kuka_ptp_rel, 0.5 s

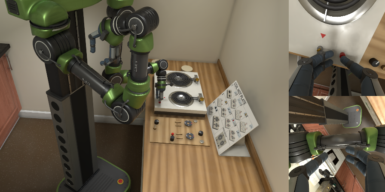R joints -1 61 119 -1 112 1, 302 -215 1598, -47 -1 -88, 88 0 -47, 40, tips 0 -29 145, 12 28 146, -12 28 146. L joints 62 -14 109 36 -107 75, 258 435 960, -3 4 -100, 65 -76 -5, 15, tips 0 16 145, 12 -16 147, -12 -15 147. Torso joints 825. Base. Camera 830 -824 2049, -38 69 -62, 85 52 6

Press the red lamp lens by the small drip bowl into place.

R: PTP_REL {A1 -0.49, A2 0.16, A3 -0.30, A4 -0.44, A5 0.10, A6 0.12}
R: GRIP(40.2)
L: PTP_REL {A1 -0.17, A2 0.27, A3 -2.29, A4 -0.25, A5 1.64, A6 -1.00}
L: GRIP(16.9)
L: SET_thumb({thumb_x 0.0, thumb_y 2.4, thumb_z 0.9})
